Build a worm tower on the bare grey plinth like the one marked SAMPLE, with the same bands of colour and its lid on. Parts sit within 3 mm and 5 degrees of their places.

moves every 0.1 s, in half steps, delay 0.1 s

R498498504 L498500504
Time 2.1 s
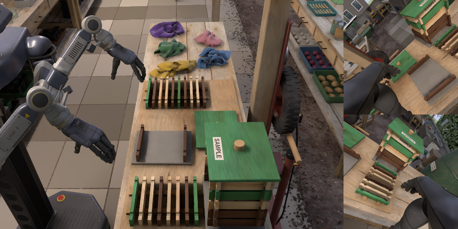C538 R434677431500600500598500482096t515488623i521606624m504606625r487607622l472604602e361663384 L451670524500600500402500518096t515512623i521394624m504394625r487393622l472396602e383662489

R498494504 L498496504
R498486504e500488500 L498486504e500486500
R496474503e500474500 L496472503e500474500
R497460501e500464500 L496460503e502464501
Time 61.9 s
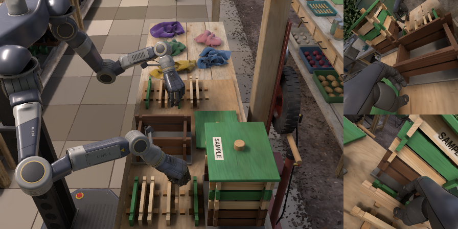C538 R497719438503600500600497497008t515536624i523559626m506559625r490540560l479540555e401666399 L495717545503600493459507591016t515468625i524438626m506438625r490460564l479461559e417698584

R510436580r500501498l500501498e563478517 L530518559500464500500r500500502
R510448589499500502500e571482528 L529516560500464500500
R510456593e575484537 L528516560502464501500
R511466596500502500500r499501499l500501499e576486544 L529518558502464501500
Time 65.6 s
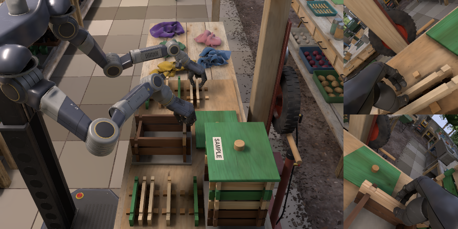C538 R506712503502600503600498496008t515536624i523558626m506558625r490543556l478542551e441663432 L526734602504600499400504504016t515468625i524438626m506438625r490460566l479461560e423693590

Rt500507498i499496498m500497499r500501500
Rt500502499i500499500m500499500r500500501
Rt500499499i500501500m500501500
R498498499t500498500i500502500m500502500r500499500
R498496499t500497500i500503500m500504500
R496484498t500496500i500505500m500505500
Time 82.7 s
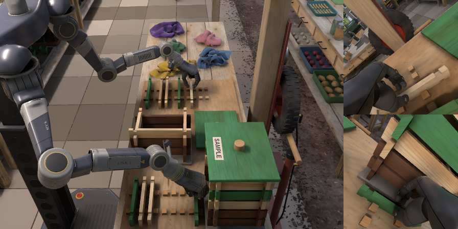C538 R513734433505600500600495497015t515532625i523562625m506562626r490540566l479539560e413665404 L518734602505600499400505504015t515468625i523438626m507438626r490460566l479461560e416698588

hold
hold
hold
hold
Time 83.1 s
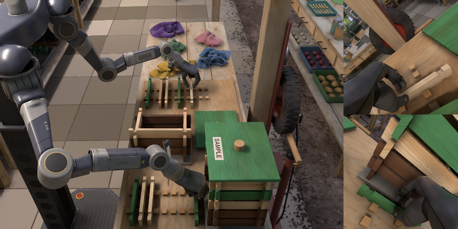C538 R513734433505600500600495497015t515532625i523562625m506562626r490540566l479539560e413665404 L518734602505600499400505504015t515468625i523438626m507438626r490460566l479461560e416698588

L498500499
hold
L498500499
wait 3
L498512499501498498500
L499524497
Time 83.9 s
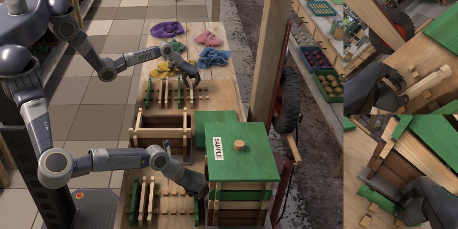C538 R513734433505600500600495497015t515532625i523562625m506562626r490540566l479539560e413665404 L518734602505600499400505504015t515468625i523438626m507438626r490460566l479461560e416698588

L498526499
L499520502t500495500i500505500m500505500
Lt500494500i501506500m500506500
L497502501t500494500i500507500m500506500
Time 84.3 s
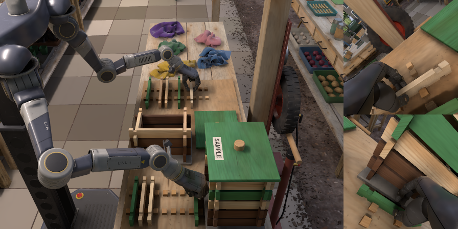C538 R513734433505600500600495497015t515532625i523562625m506562626r490540566l479539560e413665404 L519739602505600500400505503013t515467625i523439626m507439626r490460566l479461560e415698587

Lt500497499i500502499m500502499
L497496501t500492497i499504498m499503498r500500498l500499498
L496478495502506501500t501489496i499504498m499504497r500500497l501500497
L493458487500514500500r500500497l501499497
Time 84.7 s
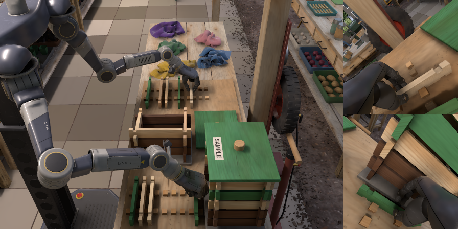C538 R513734433505600500600495497015t515532625i523562625m506562626r490540566l479539560e413665404 L518740602506600500400506503009t515466625i524442626m507442626r490460566l479461560e415698587

L485448472500524500500t501489497i499506498m500505498r500500497l501499497
L477448457500530500500r500500497
L474450450500534500500
L475454449500536500500r500500497l500500498
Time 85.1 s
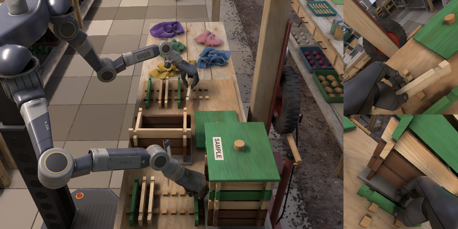C538 R513734433505600500600495497015t515532625i523562625m506562626r490540566l479539560e413665404 L516730596505600500402505520008t515465625i524442626m506442626r490460561l479460555e415698588

L476456447500536500500
L476458447499536502500
L476458447499534502500t501490497r500499498l500499498
L475460444500534500500
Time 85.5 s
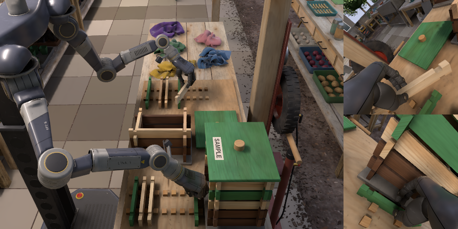C538 R513734433505600500600495497015t515532625i523562625m506562626r490540566l479539560e413665404 L510720584505600499411505546008t515465625i524442626m507442626r490460559l479460553e415698588

L473462443500536500500
L472462445499536502500r499499499l500499499
L473462443499534502500
L473464443499534502500
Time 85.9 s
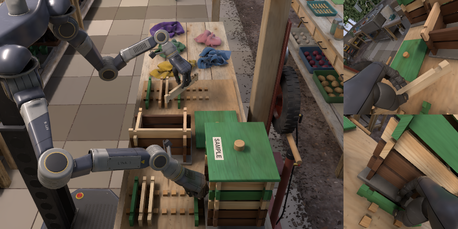C538 R513734433505600500600495497015t515532625i523562625m506562626r490540566l479539560e413665404 L505711572504600498427505568008t515465625i524442626m507442626r490459557l478459552e418696588

L473466443500534500500r500499499
L472468440500534500500
L471472440499534502500
L471472440500536500500e524484501
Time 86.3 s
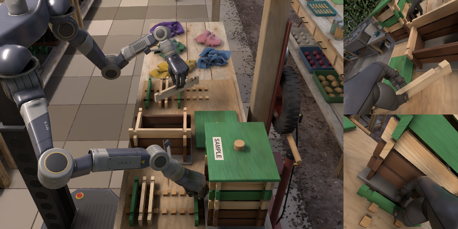C538 R513734433505600500600495497015t515532625i523562625m506562626r490540566l479539560e413665404 L499704558503600497447504585008t515465625i524442626m507442626r490458556l478458551e422694588

L471474440500536500500
L472478440499534502500
L472482438499534502500
L470484437500534500500
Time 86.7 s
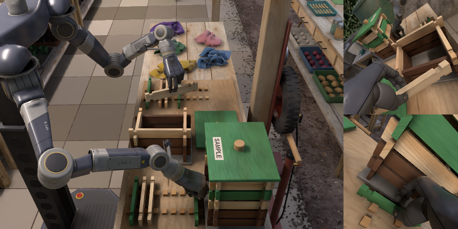C538 R513734433505600500600495497015t515532625i523562625m506562626r490540566l479539560e413665404 L493699544502600497472504596008t515465625i524442626m507442626r490458556l478458551e427691587

L468492436500534500500
L468498436500534500500
L471506440500526500500
L474512446499514502500
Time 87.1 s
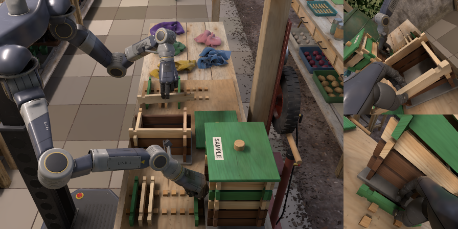C538 R513734432505600500600495497015t515532625i523562625m506562626r490540566l479539560e413665404 L487697530501600497499503600008t515465625i524442626m507442626r490458556l478458551e432689583

L483508468
L493502492
L499500502498500499500
hold
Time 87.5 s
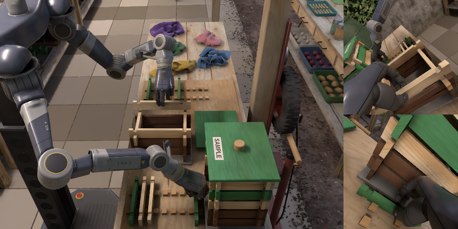C538 R513734432505600500600495497015t515532625i523562625m506562626r490540566l479539560e413665404 L483699522500600497505503600008t515465625i524442626m507442626r490458556l478458551e432690580

L498498504
hold
hold
hold
L496498503
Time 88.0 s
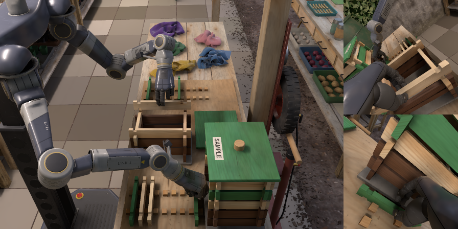C538 R513734432505600500600495497015t515532625i523562625m506562626r490540566l479539560e413665404 L483699522500600496505504600008t515465625i524442626m507442626r490458556l478458551e432690580

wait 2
L499510502
L499522502500498500500
L499526502
L496524503
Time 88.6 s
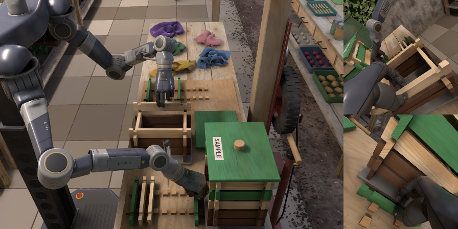C538 R513734432505600500600495497015t515532625i523562625m506562626r490540566l479539560e413665404 L483701522500600496504504600008t515465625i524442626m507442626r490458556l478458551e430691580

L496518503
L497512501
hold
hold
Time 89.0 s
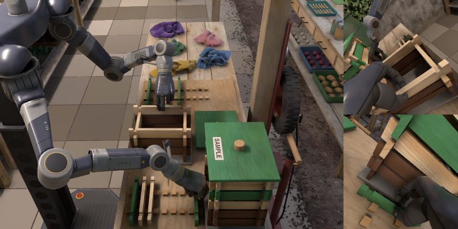C538 R513734432505600500600495497015t515532625i523562625m506562626r490540566l479539560e413665404 L483706522500600496504504600008t515465625i524442626m507442626r490458556l478458551e428692580

L496500503
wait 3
R497512501 Lt501495498i499503499m500502499
R499524502 L499498502t501500500i500501500m500501500
R498524504 Lt500501500i500498500m500498500
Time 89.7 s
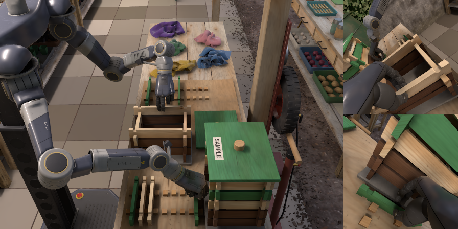C538 R513735432505600500600495497015t515532625i523562625m506562626r490540566l479539560e413665404 L483706522500600496504504600008t515465625i524442626m507442626r490458556l478458551e428693580

R496518503t500505500i500496500m500495500 L496496503t500502500i500497500m500497500
R496510503t500506500i500495500m500494500 L496482503t500503500i500496500m500496500
R498502504t500506500i500495500m500494500 L499470506500498500500t500506500i500494500m500494500r500501502l500501501
Rt500504499i500499500m500498499 L506476528500484500500t500504500m500496500r500503503l501502505
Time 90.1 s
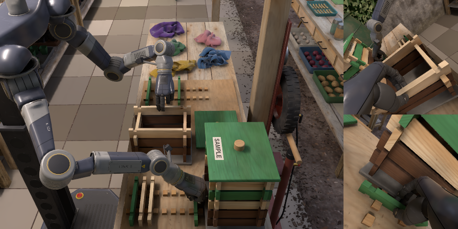C538 R513740432505600500600495497010t515534625i524559626m506559626r490540566l479539560e413668406 L483704523500600496504504600014t515468625i524439626m507439626r490458556l478458551e429692580

R498496504t501508497i499497498m500496497r500500499l500501498 L511490553500470500500t500499500i500501500m500501500r500501506l500501503
R495474504t501511496i499496498m500495497r500500497l500500497 L512502567500466500500r500501504l501502503
R493446505l501500497e498474483 L511510569500466500500l501502503
R488422505t501509497r500500497l501500497e495460475 L512514567500464500500r500500502
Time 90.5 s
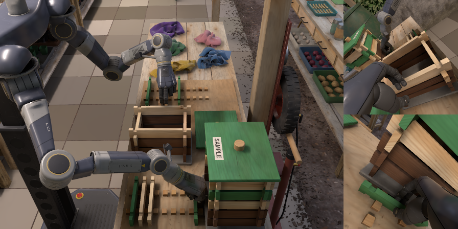C538 R513738433505600500600495497008t515535625i523558625m507558626r490540565l479539558e413667405 L486702532500600497486503599018t516470625i524437626m507437626r490460562l478460555e426694583

R482408509r500500497e495456475 L511514565500464500500r500500502l500500502
R479400518 L512516563501464498500r500500502
R480402530r500500497l500500498 L514518564501464498500r500500502l500500501
R481406540e510458489 L513520566500464500500r500500502l500500501
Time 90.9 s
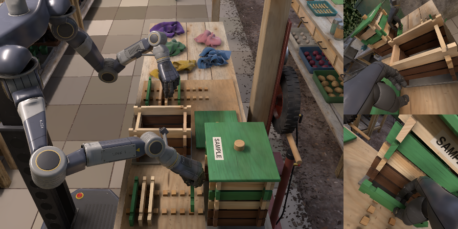C538 R509719435506600500600494497008t516536624i523559625m507558626r490540561l479539555e411658399 L489705546501600497459504591016t516469625i524438626m507438626r490460564l479461558e418698585

R480412551r500501497l500501498e517454493 L511522565500466500500l500500501
R480420564501500503500 L512522563500466500500
R482430574501502503500 L512522563501464498500
R482444586r499501499l500501499 L512524560501464498500
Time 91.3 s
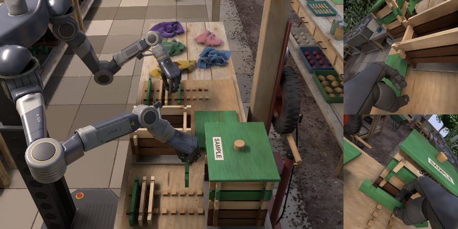C538 R505699446505600500600495497008t516536624i523559625m507558626r491541558l479540553e414649398 L492710561502600497436504577016t516469625i524438626m507438626r490460566l478461559e412700585

R483456593e556476531 L512524560500464500500
R488468597e561478539 L513526561500464500500
R493480600m499495498r500501499l500501499e564490549 L513528561501466498500
R496492604e569496563 L512530560501466498500
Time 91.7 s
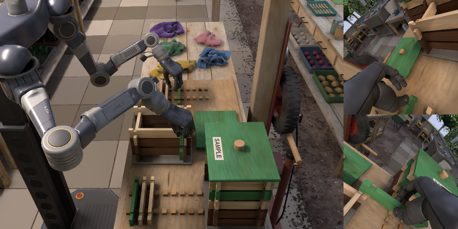C538 R502689466504600500600496496008t516536624i523559625m507558626r490541557l478541552e425644404 L495716574503600497417504556016t516469625i524438626m507438626r490460566l478461559e407702584

R498500603499502502500e568496569 L511528557500464500500
R504510601e564498576 L511530557500464500500
R509516599e556504579 L512532556501464498500
R515518584e544508572 L510534555501464498500
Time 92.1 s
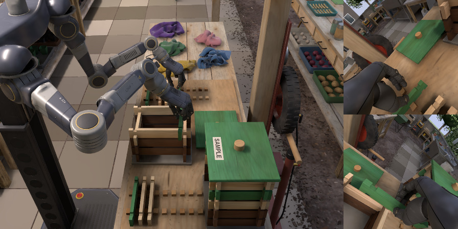C538 R503689489503600499600497495008t516535624i523559625m506558626r490542556l478542551e440643419 L499723587504600498405504531016t516469625i524438626m507438626r490460566l478461559e404703583

R518516566e533506562 L511536553500466500500
R510510537 L510538550500474500500
R502502510 L508534545501484498500
L502520526501492498500
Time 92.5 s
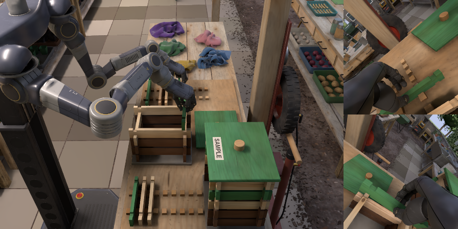C538 R506693504503600499600497495008t516535624i523559625m506558626r490542556l478542551e447644432 L502731600504600499400504507016t516469625i524438626m507438626r490460566l478461559e403704582

hold
hold
L499498497
hold
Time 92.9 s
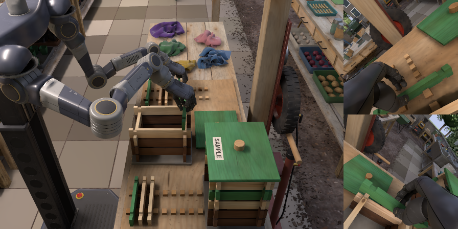C538 R506693504503600499600497495008t516535624i523559625m506558626r490542556l478542551e447644432 L502734603505600499400505503016t516469625i524438626m507438626r490460566l478461559e403704582

hold
L499498497
R497498496
hold
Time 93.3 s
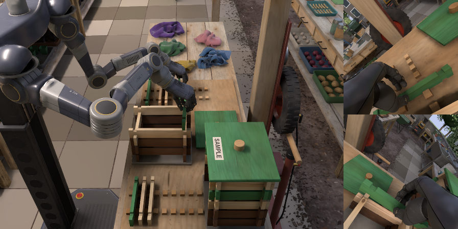C538 R506693504503600499600497495008t516535624i523559625m506558626r490542556l478542551e447644432 L503734603505600499400505503016t516469625i524438626m507438626r490460566l478461559e403704582

hold
hold
R498512499502496501500
R498524499502494501500
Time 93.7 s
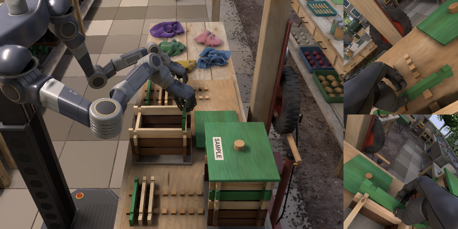C538 R506693504503600500600497496008t516535624i523559625m506558626r490542556l478542551e447644432 L503734603505600499400505503016t516469625i524438626m507438626r490460566l478461559e403704582

R499526497502496501500
R497522496
R496518498
R496512498t499509498r500501499
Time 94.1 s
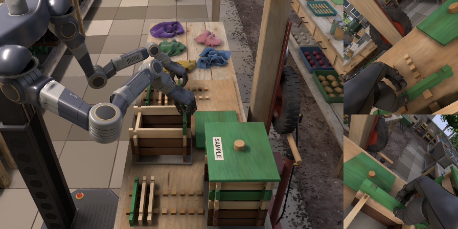C538 R506699503502600501600498498008t516535624i523559625m506558626r490542556l478542551e446648431 L503734603505600499400505503016t516469625i524438626m507438626r490460566l478461559e403704582

hold
hold
hold
Rt500507498i500497499m500497499
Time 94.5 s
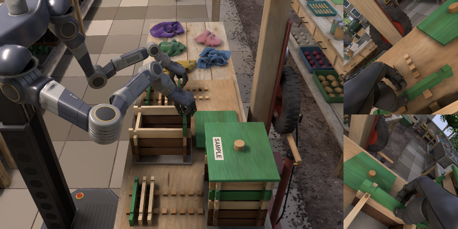C538 R506700503503600501600497498008t515536625i523559625m506558626r490543556l478542551e446649431 L502734603505600499400505503016t516469625i524438626m507438626r490460566l478461559e403704582

R498498499t500502499i500499499m500499499
Rt500499500i500501500m500501500
R498496499t500498500i500502500m500502500
R496484498t500497500i500503500m500503500
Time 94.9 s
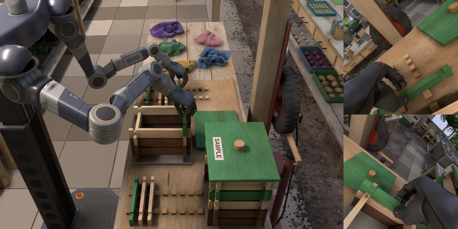C538 R506700503502600501600498498010t515534625i524560625m506559626r490543556l478542551e446649431 L503734603505600499400505503016t516469625i524438626m507438626r490460566l478461559e403704582

R492470494t500496500i500504500m500504500
R475470469t500495500i500504500m500505500r500498504l501498503e487482468
R456478441t500500499i500499500m500500499r500499503l501497504e468490440
R443492423499500497500i500498500r500498506l500499504e451502425 L497498496
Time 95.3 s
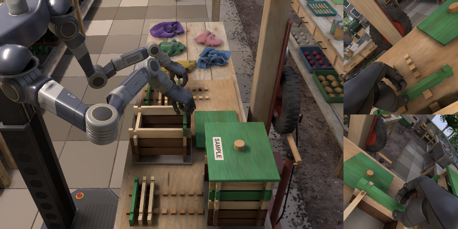C538 R503695499503600501600497498020t515530625i524564625m506564626r490541558l479541553e445646427 L503734603505600499400505503016t516469625i524438626m507438626r490460566l478461559e403704582

R440506417500500496500t500502500m500498500r500499504l500499503e438510420
R440518417500500496500e429514425
R439526418500500496500r500500502l500500502e421516432
R440532421500500496500r500500502l500500502e412518436
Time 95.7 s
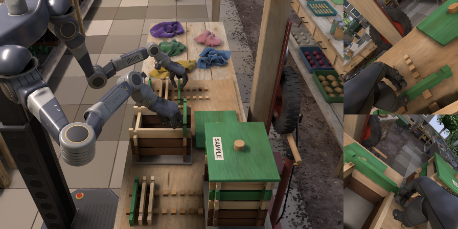C538 R490697481506600501600494498015t515532625i524562625m506562625r490540562l478539556e431648410 L502734603505600499400505503016t516469625i524438626m507438626r490460566l478461559e403704582

R440536424499500497500r500500502e404518441
R442540425497500496500r500500502l501500502e400516450
R445544424498502495500r500500502e393514458
R446546427500502496500e389510467
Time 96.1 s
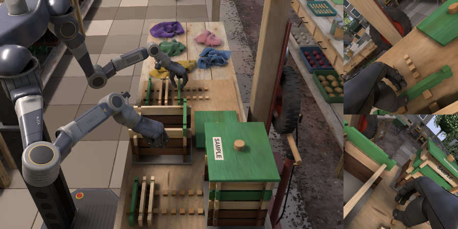C538 R478705463510599500599490498015t515532625i524562625m506562625r490540565l479539559e409652397 L503734603505600499400505503016t516469625i524438626m507438626r490460566l478461559e403704582

R445548428499500497500e385506474
R447552429499500497500e388506486
R447556432500500496500e392502496
R449560433498500495500e399500504
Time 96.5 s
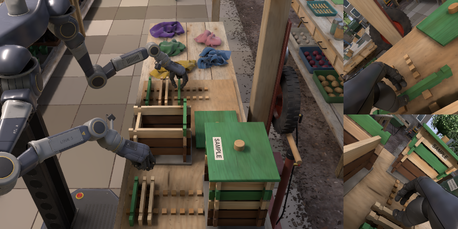C538 R466717448513599500599487497015t515532625i524562625m506562625r490540566l479539559e383654391 L502734603505600499400505503016t516469625i524438626m507438626r490460566l478461559e403704582

R453564439
R463564454501502498500
R474558468
R486536484500500500500
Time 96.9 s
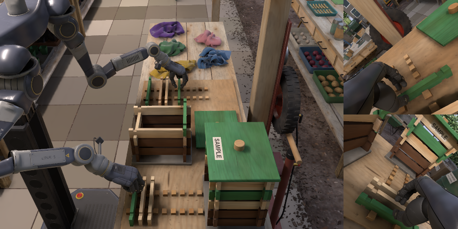C538 R457731436516599500599484496015t515532625i524562625m506562625r490540566l479539559e363656394 L502734603505600500400505503016t516469625i524438626m507438626r490460566l478461559e403704582

hold
hold
hold
hold
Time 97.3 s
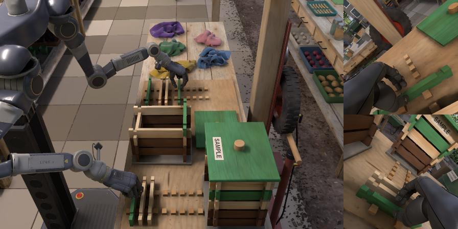C538 R456734434516599500599484497015t515532625i524562625m506562625r490540566l479539559e361658395 L503734603505600500400505503016t516469625i524438626m507438626r490460566l478461559e404704582

hold
R500512500
R499524502
R498524504
R497520501t500505500i500496500m500495500
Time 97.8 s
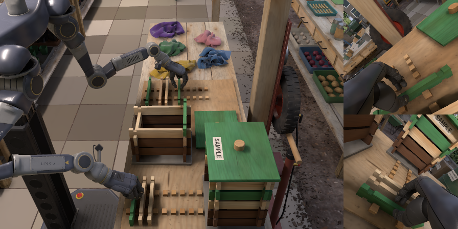C538 R457737435516599500599484497015t515532625i524562625m506562625r490540566l479539559e361661396 L503734603505600500400505503016t516469625i524438626m507438626r490460566l478461559e404704582

R498512499t500506500i500495500
Rt500506500i500495500m500494500
Rt500503499i500499500m500499499
R498498499t500507497i499497499m500497498r500500499l500500499
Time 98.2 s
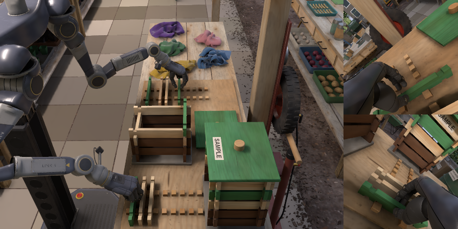C538 R457739435516599500599484497009t515535625i524559626m506559626r490540566l479539559e360663397 L502734603505600500400505503016t516469625i524438626m507438626r490460566l478461559e403703582

R498478499499500502500t501510496i499496498m500496497r500500497l500500497
R500450500
R499424506i499495498m499495498r500500497l501500497
R498406512500502500500r500500497e518432473
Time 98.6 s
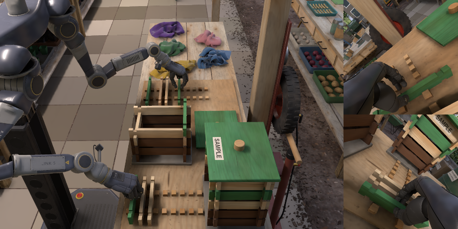C538 R457734434516599499599484497008t515536624i524559625m507559625r490540563l479539557e361659395 L503734603505600500400505503016t516469625i524438626m507438626r490460566l478461559e404704582

R497402523r500500497l501501498e525428474
R499404533499500502500r500500497l500500498
R501408546
R503414556501502503500m500496499r500501497l500500498
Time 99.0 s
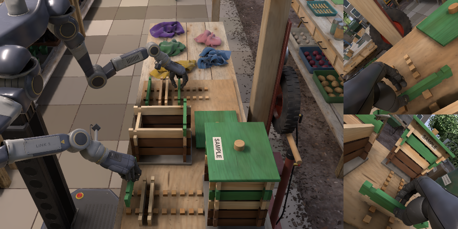C538 R457713439515599499599485496008t515535624i524558625m506558625r491540560l479540554e366643390 L502734603505600500400505503016t516469625i524438626m507438626r490460566l478461559e404704582

R502424566501502503500e575476490
R499434576e598488499
R500446586499500502500r499501499l500501499e622506507
R501458593501500503500e644514526
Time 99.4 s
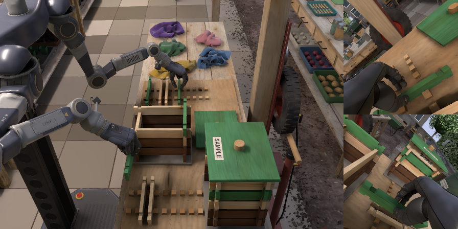C538 R457696453513599499599487496008t515536624i524558625m506558626r491541557l479540552e382638388 L503734603505600500400505503016t516469625i524438626m507438626r490460566l478461559e404703582

R501468598501502503500e660516547
R500476599r500501499l500501499e662518571
R501486602499500502500e651518590
R500494604e635516604
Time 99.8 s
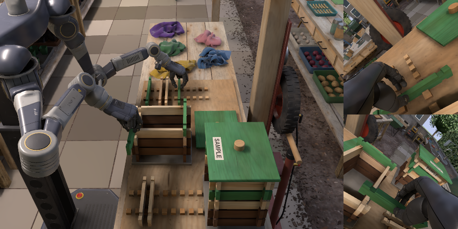C538 R458689474512599499599488495008t515536624i524558625m506558626r490542557l478541551e416641398 L503734603505600500400505503016t516469625i524438626m507438626r490460566l478461559e403704582

R498502603499500502500e614514614
R497510600e590518612
R499520585e561520595
R497524566e538518574
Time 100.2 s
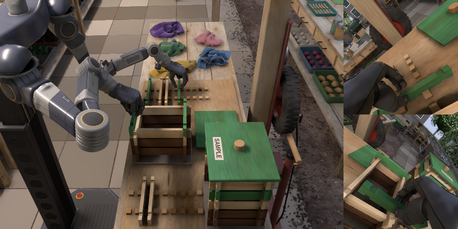C538 R458689497510600499599490494008t515536624i524558625m506558626r490542556l478542551e442645422 L503734603505600500400505503016t516469625i524438626m507438626r490460566l478461559e403704582

R497516537
hold
R497498496502500501500
hold
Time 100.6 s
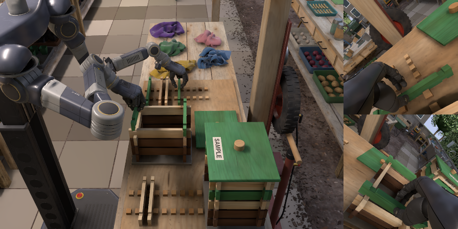C538 R458693506510599499599490494008t515536624i524558625m506558626r490542556l478542551e447648433 L503734603505600499400505503016t516469625i524438626m507438626r490460566l478461559e403704582

hold
R498512499499498497500
R498524499497496496500
R496526498
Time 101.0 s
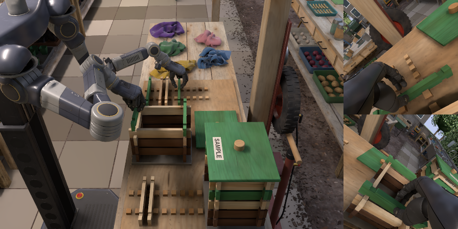C538 R458694506510599499599490495008t515536624i524558625m506558626r490542556l478542551e447648432 L503734603505600499400505503016t516469625i524438626m507438626r490460566l478461559e403704582

R496522498
R498518499
R497512501
R497506501
